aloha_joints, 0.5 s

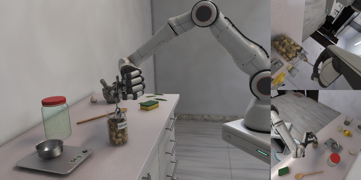R joints 46 33 92 20 129 88, 615 -180 199, 85 52 -9, -53 83 -17, 0, tips 25 56 154, 27 73 155, 9 64 89, -15 61 79, -31 59 73. Torso joints 526. Camera 882 684 430, -36 -90 -23, -92 39 -6
[0.801, 0.583, 1.611, 0.354, 2.259, 1.537, 0.00, 0.025, 0.056, 0.154, 0.027, 0.073, 0.155, 0.009, 0.064, 0.089, -0.015, 0.061, 0.079, -0.031, 0.059, 0.073, 0.526]

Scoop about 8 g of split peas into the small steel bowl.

[0.791, 0.539, 1.681, 0.398, 2.069, 1.491, 0.00, 0.029, 0.070, 0.147, 0.029, 0.062, 0.148, 0.009, 0.064, 0.089, -0.014, 0.061, 0.079, -0.030, 0.059, 0.073, 0.526]
